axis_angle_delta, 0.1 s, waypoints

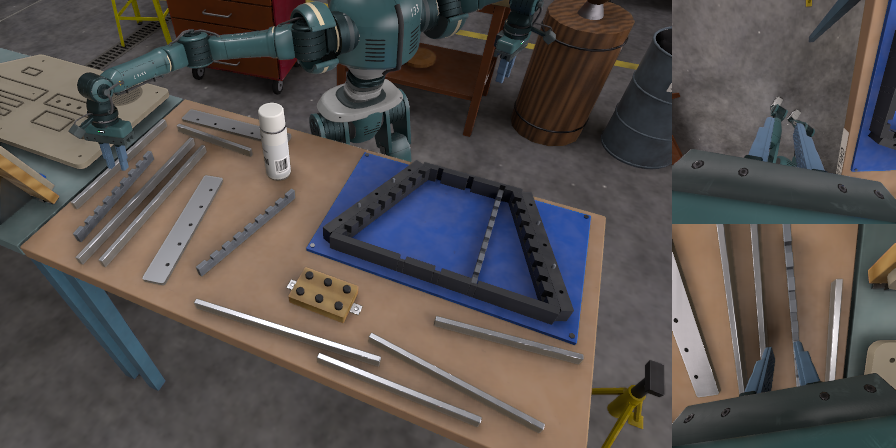R 62 -803 106, 15 -12 -98, -63 -78 0, 28. L 325 246 209, 0 0 -100, 38 -92 0, 28. Base. Camera 1159 -727 936, -58 31 -75, 47 88 0

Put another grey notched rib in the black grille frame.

right position: -0.9 -2.2 -4.0; rotation: -0.02 -0.04 -1.00 5.7
left position: 0.1 0.1 0.1
base: 0.0 0.0 0.0
